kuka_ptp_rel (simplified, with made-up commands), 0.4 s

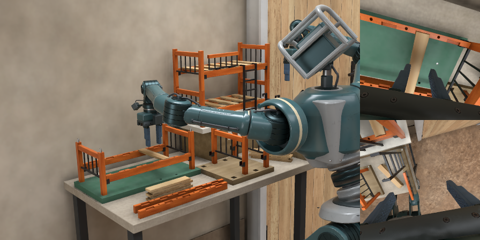R joints 143 53 -109 94 -56 112 -137, 389 -288 1104, -1 0 -100, 0 -100 0, 110. L joints 105 49 -100 71 -81 95 23, 546 358 909, 0 0 -100, 2 -100 0, 40. Torso joints 257. Base. Camera -917 1322 1406, 78 -58 -23, -61 -79 -4

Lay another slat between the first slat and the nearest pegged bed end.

R: PTP_REL {A1 0.03, A2 -0.08, A3 0.03, A4 -0.15, A5 0.03, A6 0.09, A7 -0.05}
L: PTP_REL {A1 7.11, A2 -0.16, A3 1.55, A4 13.01, A5 4.95, A6 4.85, A7 18.67}
L: GRIP(43.7)
SET_torso({t1 -0.8})
